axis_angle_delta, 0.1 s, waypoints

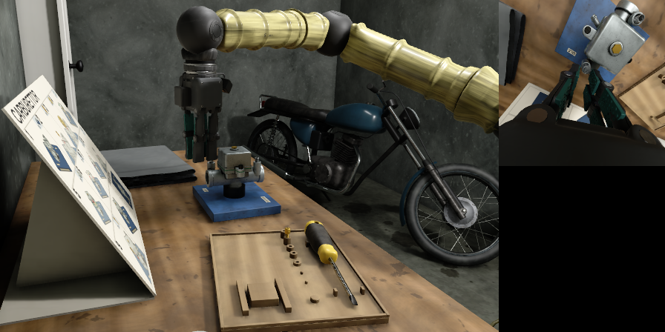R 774 -211 939, 1 0 -100, -51 86 0, 19. Camera 746 655 1164, -8 -96 -28, -100 8 1

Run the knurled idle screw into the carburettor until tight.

position: 0.0 0.0 0.0; rotation: 0.35 -0.80 -0.49 0.1
